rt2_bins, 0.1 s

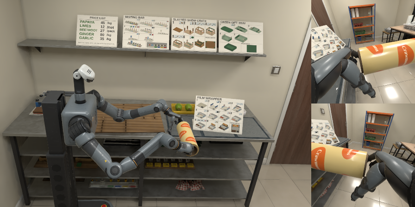R 724 -122 163, 16 50 -85, 99 -12 12, 66, tips 17 -13 122, 28 96 126, 6 44 75, -13 40 67. L 719 166 163, 14 -51 -85, -99 -11 -9, 72, tips 17 13 122, 29 -107 123, 6 -44 75, -13 -40 67. Base. Camera 379 -1421 1131, 9 90 -43, 100 -7 6

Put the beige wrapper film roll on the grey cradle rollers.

0 128 128 128 128 128 128 77 128 128 128 128 128 128 128 128 128 128 128 128 128 128 128 128 128 128 61 128 128 128 128 128 128 128 128 128 128 128 128 124 128 128
